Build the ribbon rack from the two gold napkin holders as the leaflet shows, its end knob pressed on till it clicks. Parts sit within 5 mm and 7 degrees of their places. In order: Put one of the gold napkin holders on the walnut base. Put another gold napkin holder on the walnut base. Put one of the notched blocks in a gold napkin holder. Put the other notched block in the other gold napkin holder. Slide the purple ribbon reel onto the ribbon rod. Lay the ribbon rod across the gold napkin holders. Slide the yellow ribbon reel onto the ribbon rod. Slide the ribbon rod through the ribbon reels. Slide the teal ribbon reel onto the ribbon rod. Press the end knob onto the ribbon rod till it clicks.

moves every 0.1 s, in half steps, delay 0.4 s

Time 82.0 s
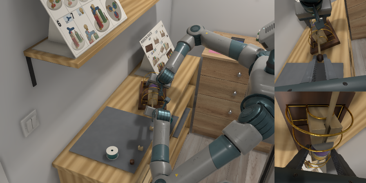C535 R527747622480570569406466507072e589667638 L522746561488553584594534492020e530734423

R479424419472496500500
R460434398463494501500
R446440388456492501500
R441442379453492500500
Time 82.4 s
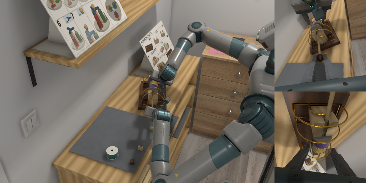C535 R529737618478571567406465507084e589657638 L522746561488553584594534492020e530734423

R439444376452492501500
R437450372450492502500
R436460370450492502500
R435472369450492502500
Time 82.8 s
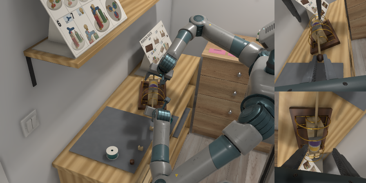C535 R523726602477583551406467511084e587651634 L522746561488553584594534492020e530734423

R434482367452492501500e461524463
R433488365450492502500
R432494364449492500500
R433496361449492500500
